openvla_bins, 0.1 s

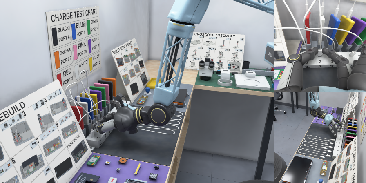R -153 127 1057, -87 20 46, 36 -38 85, 9, tips 0 -18 175, 30 126 155, 0 15 177, -30 125 157. Base. Camera 574, 1 -93 -36

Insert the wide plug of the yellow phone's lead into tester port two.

128 128 129 128 128 128 0 128 128 128 128 128 128 128 128 128 128 128 128 128 128 128
